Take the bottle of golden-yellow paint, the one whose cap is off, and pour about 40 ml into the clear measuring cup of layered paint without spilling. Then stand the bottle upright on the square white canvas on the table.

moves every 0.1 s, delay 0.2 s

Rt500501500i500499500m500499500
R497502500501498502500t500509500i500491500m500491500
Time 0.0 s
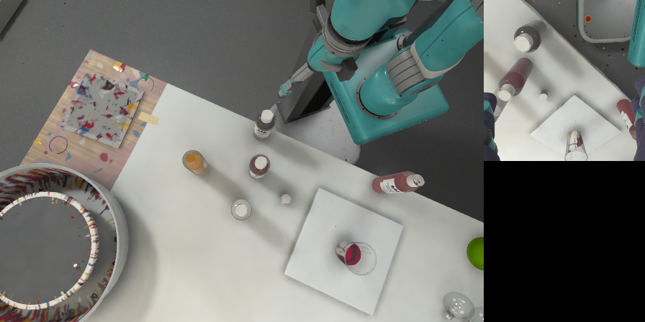C581 R535611305500600500594500535106t500437622i510562623m490562623e592577326

R491506501503494505500t500512500i500488500m500488500
R484510500506488511500t500511500i500489500m500489500
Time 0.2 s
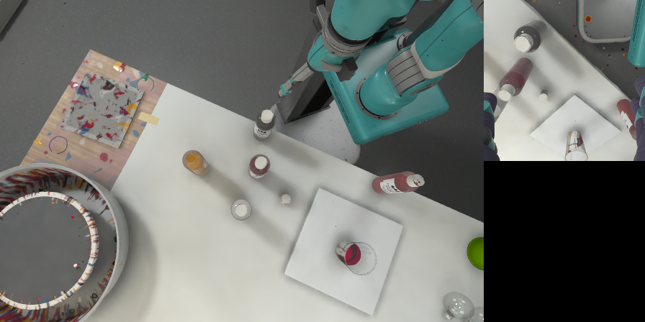C581 R534611305500600500594500535106t500437622i510562623m490562623e592577326

R476514498508483516500t500509499i500490499m500490499
R471517495508480519500t500507499i500497499m500497499
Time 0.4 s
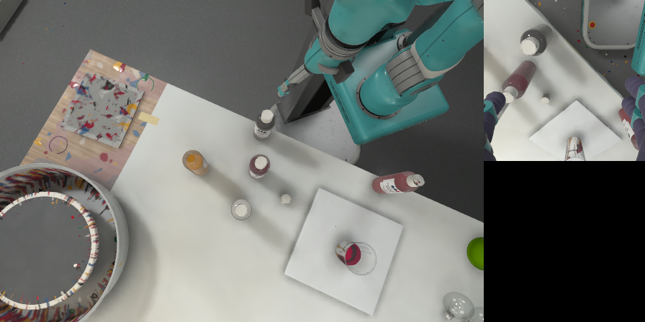C581 R532612305495600503591504540093t500446623i510553624m490553624e593577326

R469519493508479520500t500506500i500496500m500496500
R470519492508479521500t500499501i500498500m500498500
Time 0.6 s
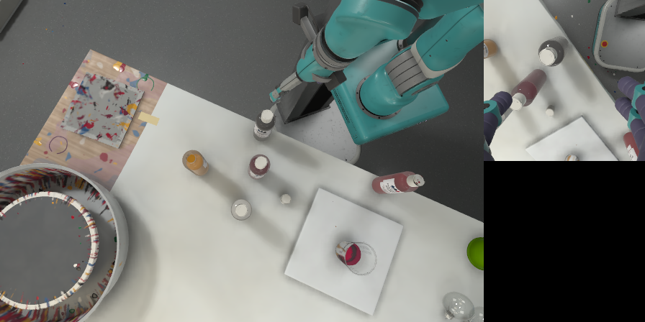C581 R526616305481598508584512553082t500451622i510548623m490548623e594577326

R471520492508479521500t500506502i500489501m500489501
R471520494508479521500t500501500i500498500m500498500
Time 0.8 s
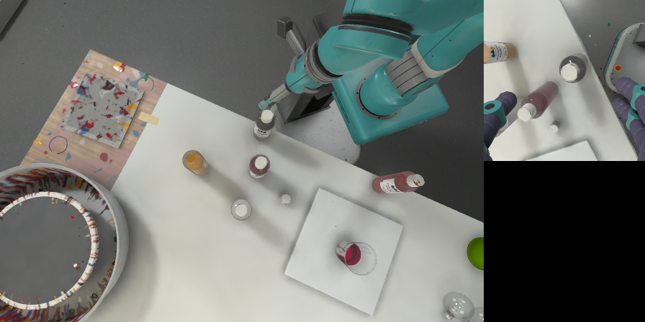C581 R519620303466594509572520566078t500454622i510547623m490547623e596577326

R471521495508478521500t500504500i500496500m500496500
R471520496508478521500t500513499i500491500m500491500
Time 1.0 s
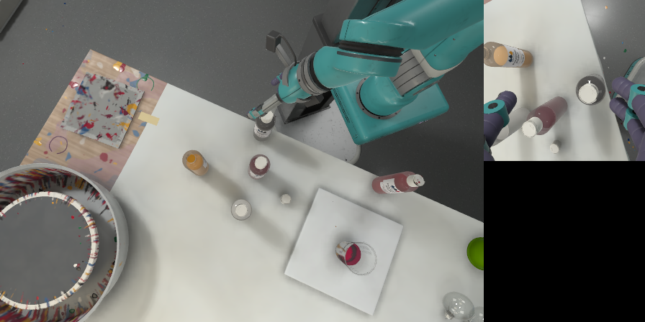C581 R512624302451587508558525578073t500455624i510542624m490542624e598576327

R471518498507477520500t500499499i500502500m500502500
R471517499506476518500
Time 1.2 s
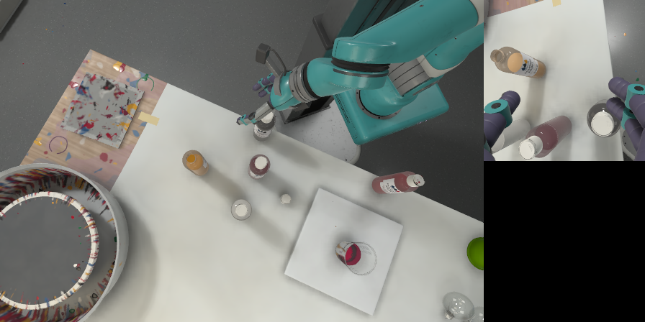C581 R506629301438578504540527587071t500456623i510541623m490541623e599576327

R472516499505476517500
R473516499504475517500
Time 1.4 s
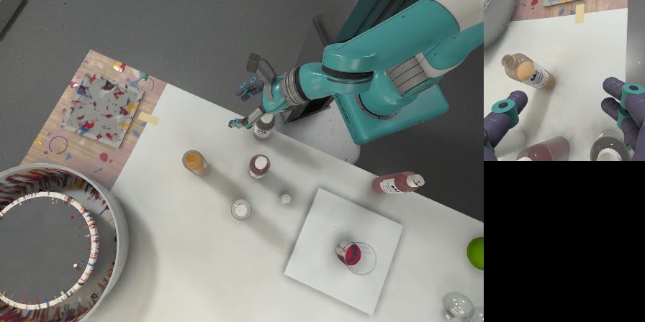C581 R499632300427568496521527594063t500461623i510539624m490539624e599576328

R474516499503473515500t500499500
R476516500502472513500
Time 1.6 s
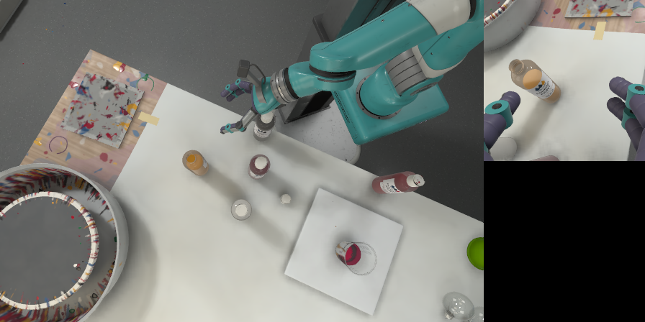C581 R493636299421559485500525597072t500456622i510543624m490543624e596576327

R478516500502472512500
R480518499501472511500
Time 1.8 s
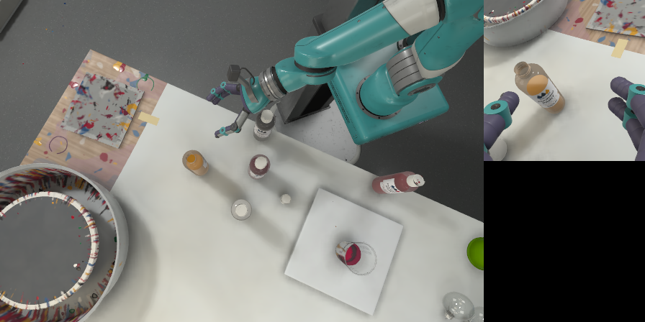C581 R487639299420552470478522595073t500455622i510543624m490543624e591577328

R483521499500472511500
R488525497499472511500
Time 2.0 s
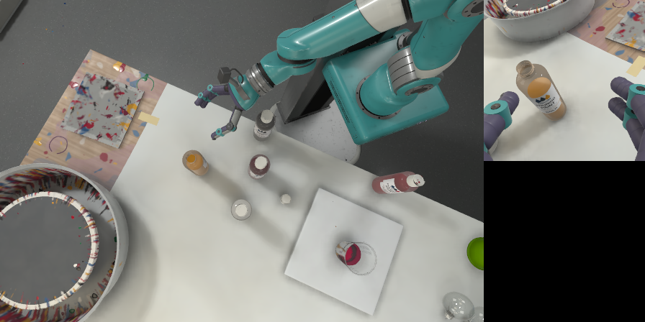C581 R482643298425544450452517586074t500455622i510543624m490543624e578581330

R492527495499472512500
R497528494498474511500
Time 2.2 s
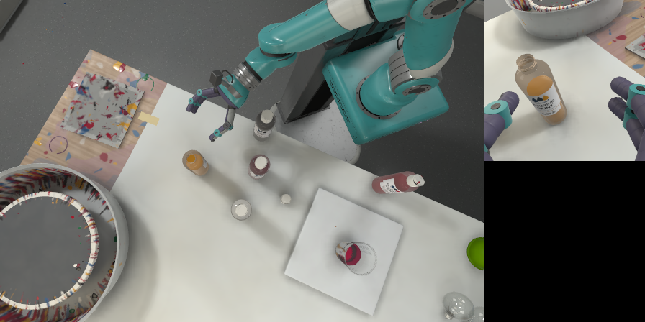C581 R479647298431540439439513578074t500455622i510543624m490543624e574584331

R501527494498476510500
R503522495498482508500
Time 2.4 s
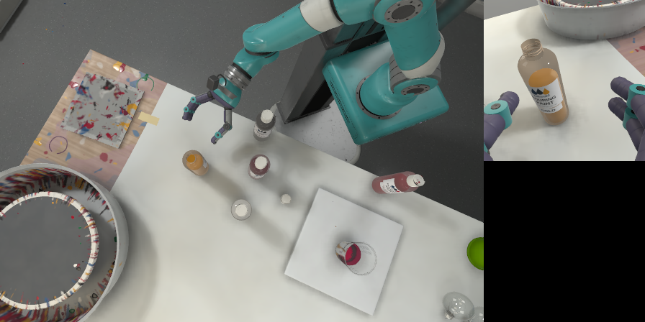C581 R478653296442534426423508563074t500455622i510543624m490543624e564590334

R503515496498488506500
R502509498499493504500
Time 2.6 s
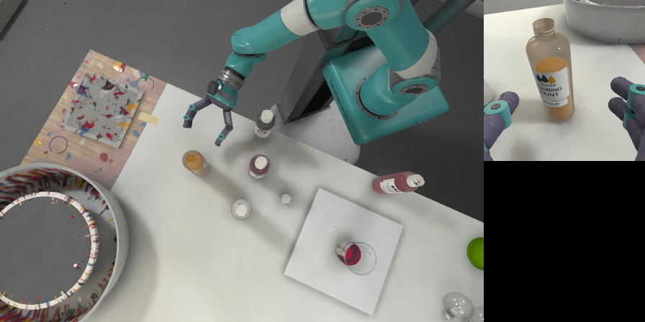C581 R479660294455528415412502548074t500455622i510543624m490543624e553599337

hold
hold
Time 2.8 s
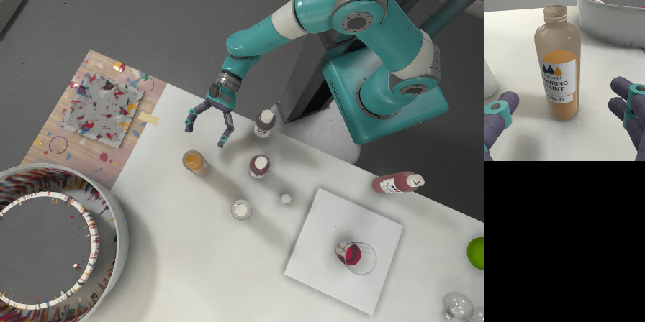C581 R480662294459526413410500543074t500455622i510543624m490543624e552601338

R500500499
R498505493
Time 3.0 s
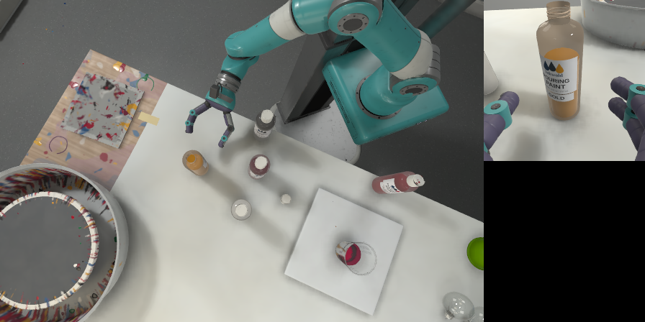C581 R480662294459526412409500542074t500455622i510543624m490543624e551603338

R495510487
R493514480
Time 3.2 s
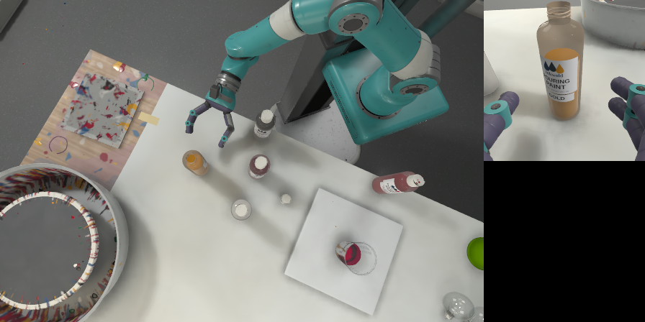C581 R479663293459526412409500542074t500455622i510543624m490543624e550603338

R491515476499500499500
R489513474
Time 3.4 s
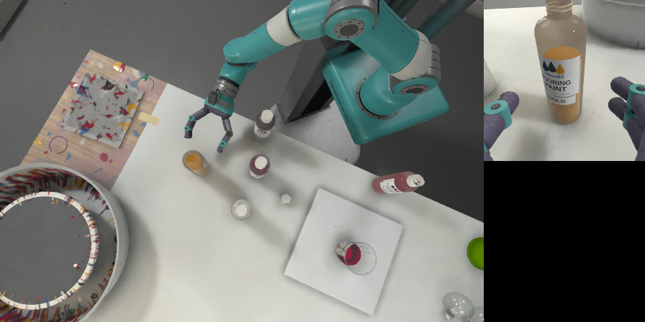C581 R478666289459526412409500542074t500455622i510543624m490543624e548605335

R489511475500501500500
R492508480
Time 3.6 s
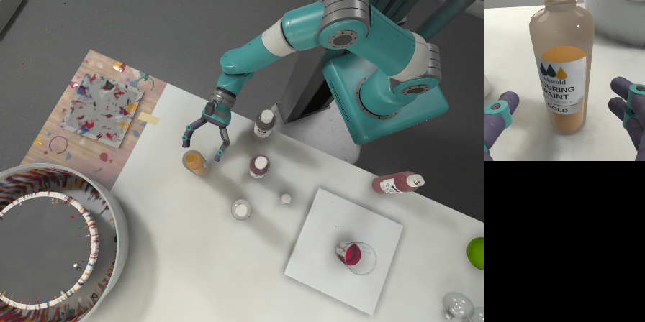C581 R476668284460526412409501542074t500455622i510543624m490543624e547607334

R495504487
R497502494
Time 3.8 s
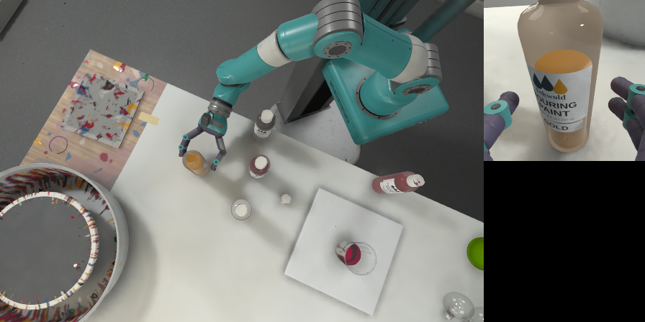C581 R474670279459526412409501542074t500455622i510543624m490543624e545610331

hold
hold
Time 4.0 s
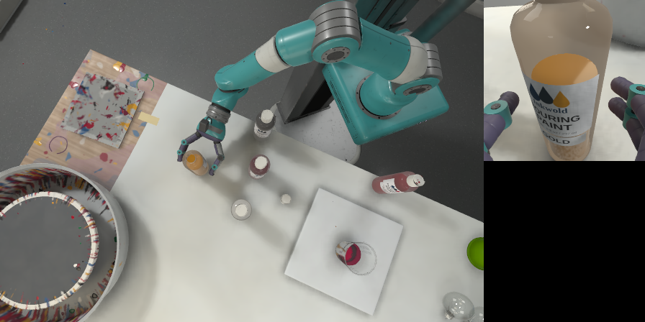C581 R473671277459526412409501542074t500455622i510543624m490543624e544612329

hold
Rt500509500i500493500m500493500
Rt500513500i500489500m500489500
Ri500489500m500489500
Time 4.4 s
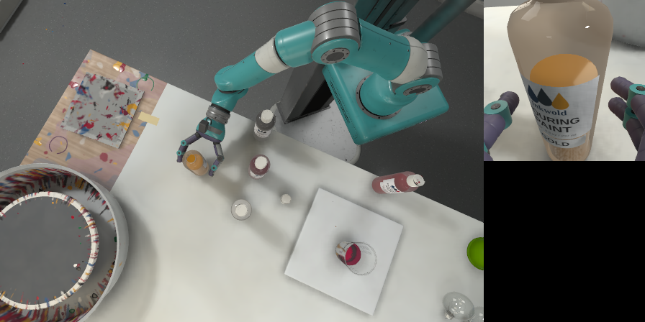C581 R473671277459526412409501543073t500455622i510543624m490543624e544612329

Ri500489500m500489500
Rt500504500i500488500m500488500
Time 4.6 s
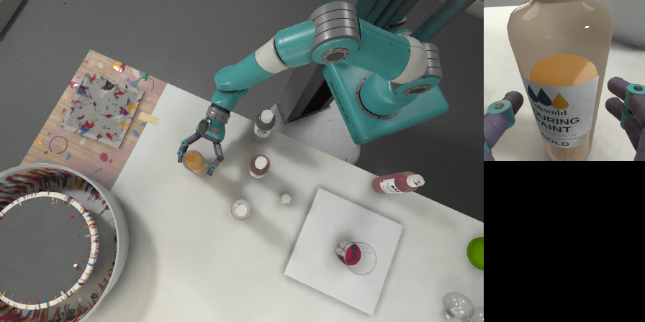C581 R473671277459526412409501543063t500462622i510539624m490539624e544612329

Rt500503500i500489500m500489500
Rt500507500i500494500m500500499
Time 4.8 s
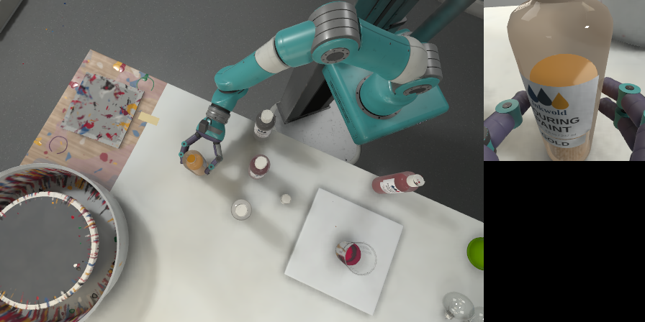C581 R473671277459526413409501543049t500468622i510531624m490531624e544612329

Rt500502499i500499499m500498499
Rt500508498i500497498m500495498
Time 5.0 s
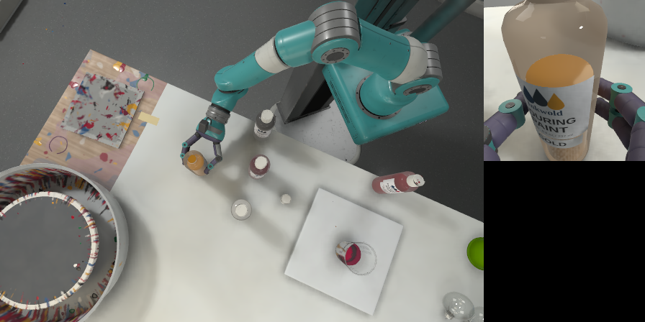C581 R473671277459526413410501543044t500468622i510526624m490527624e544612329

Rt500511498i500492498m500489498
Rt500513498i500490498m500488498
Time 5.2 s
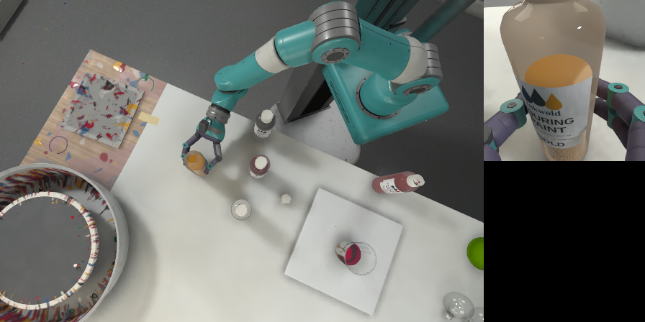C581 R473671277459526412409500542043t500469623i510526624m490528623e544612329

Rt500513497i500490498
Rt500513497i500490498m500488498
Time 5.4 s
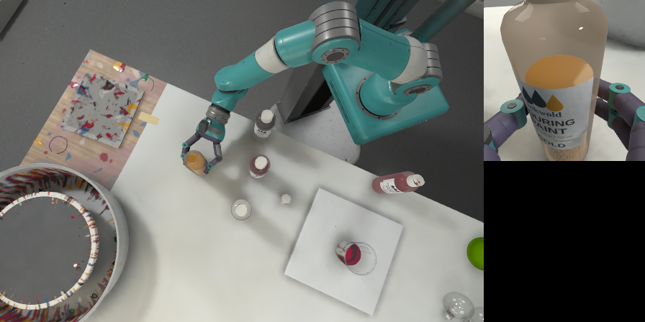C581 R473671277459526412409501543042t500470622i510525623m490527623e544612329

hold
Rt500513497
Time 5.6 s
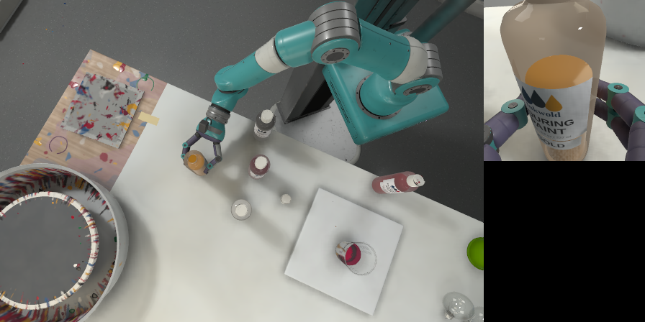C581 R473671277459526413409500543040t500471622i510524623m490526623e544612329

R501495500
R502485500
R504472500
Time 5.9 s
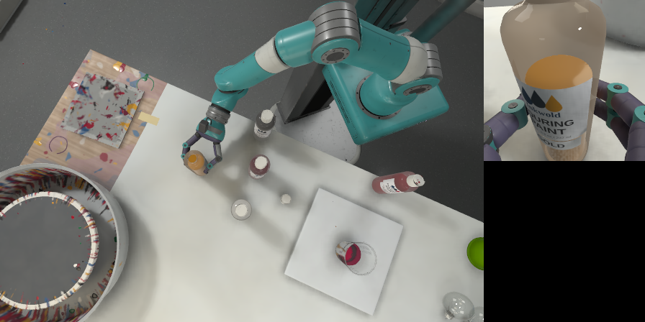C581 R473671277459526413409501543040t500471622i510524623m490526623e544612329

R506459499500501500500
R509451496500502500500
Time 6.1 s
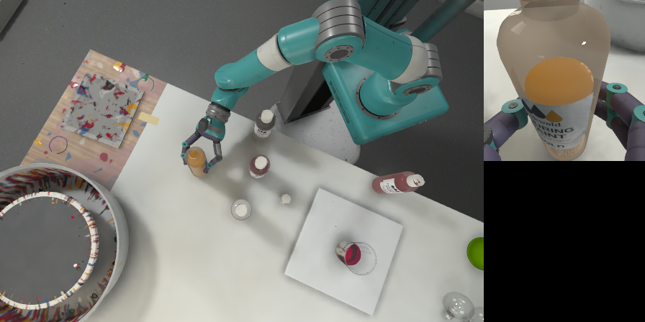C581 R473667277459526413410501543040t500471622i510523623m490526623e545610329

R514451493500502500500
R518453491500502501500
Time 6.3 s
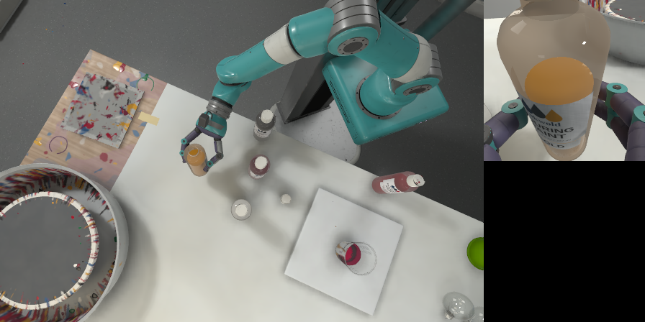C581 R475658277458526413410501544040t500471622i510523623m490526623e549604329

R522455488500503501500
R526458485500503501500
